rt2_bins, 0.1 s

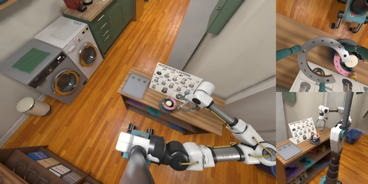R 407 -318 186, 0 -1 -100, 31 95 -1, 122, tips 0 -65 199, 59 35 200, -59 35 200. Base. Camera 57 3 1014, 40 11 -91, 25 -97 -1

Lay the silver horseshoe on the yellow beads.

0 130 147 127 127 128 125 99 128 128 128 128 128 128 128 128 128 128 128 128
